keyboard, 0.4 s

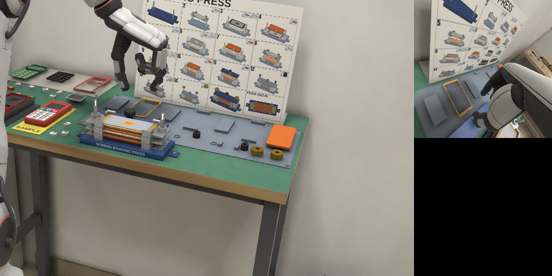R -125 427 1175, 0 100 0, 97 1 23, 30, tips 21 29 176, 22 100 178, 9 62 105, -14 57 93, -30 56 85. Base. Camera 523, 4 43 90, 100 -9 0

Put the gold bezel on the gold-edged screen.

> d3 f12 w36 e16 x4 thumb 0 9 0 middle 0 0 1 ring 0 0 1 little 1 0 0
